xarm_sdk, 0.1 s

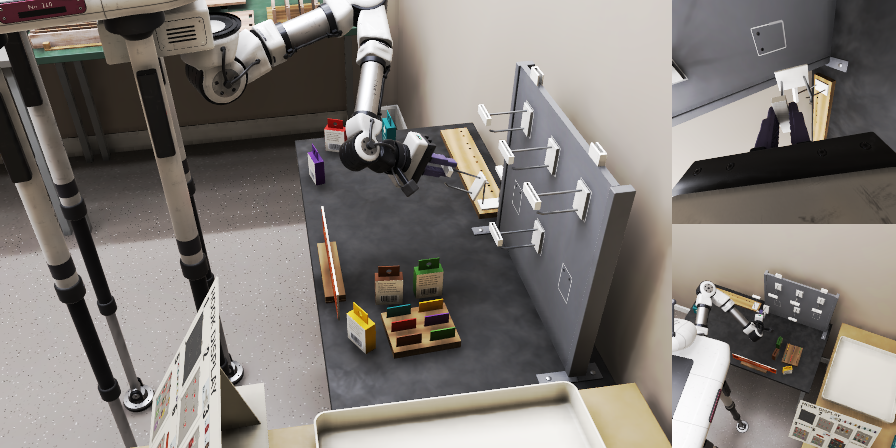R 682 -210 934, 90 10 -42, -43 0 -90, 15. Base. Camera 173 -1351 1769, 17 76 -62, 97 -26 -5
arm.set_servo_cartesian([682.2, -209.7, 934.4, -115.1, 2.2, -85.0])
arm.set_gripper_position(115)
base.move(0.0, 0.0, 0.0)

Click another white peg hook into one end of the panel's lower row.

arm.set_servo_cartesian([679.6, -232.5, 921.9, -105.7, 1.8, -84.2])
arm.set_gripper_position(0)
base.move(0.1, 0.0, 0.0)
